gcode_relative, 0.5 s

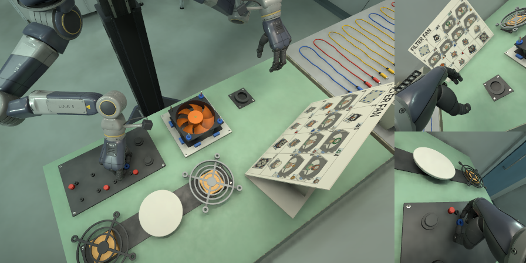R 469 -246 -1, 0 0 -100, 77 -64 0, 11, tips 17 29 106, 17 65 108, 7 43 74, -10 41 66, -21 39 59. L 423 349 146, 1 0 -100, -100 0 -1, 62, tips 15 -8 124, 23 -85 125, 6 -85 125, -10 -40 66, -22 -39 60. Base. Camera 785 -153 680, -40 24 -88, 51 86 0

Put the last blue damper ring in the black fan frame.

T1 G91 G1 X-0.4 Y0.7 Z-2.4 A0.0 B0.0 C0.0 S5.6
T1 M100 (thumb) 0.4 3.6 -0.3
T1 M100 (index) 0.9 -5.7 -1.0
